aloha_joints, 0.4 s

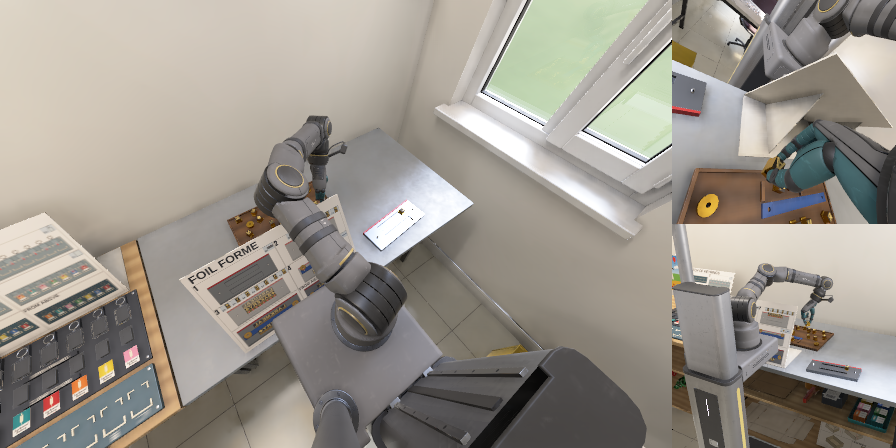R joints -15 69 -65 74 55 109 168, 434 -125 147, 1 -1 -100, -78 63 -1, 5, tips 13 26 105, 13 52 106, 6 37 56. Torso joints 588. Base. Head -34 58. Camera -3 120 766, 44 -30 -84, -57 -82 0
[-0.263, 1.212, -1.141, 1.300, 0.961, 1.907, 2.927, 0.07, 0.013, 0.026, 0.105, 0.013, 0.052, 0.106, 0.006, 0.037, 0.056, 0.588, 0.000, 0.000, 0.000, -0.602, 1.005]

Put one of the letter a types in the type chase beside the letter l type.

[-0.041, 1.051, -1.061, 1.093, 0.627, 1.971, 2.702, 0.00, 0.014, 0.033, 0.103, 0.014, 0.046, 0.104, 0.006, 0.037, 0.056, 0.588, 0.000, 0.000, 0.000, -0.601, 1.004]
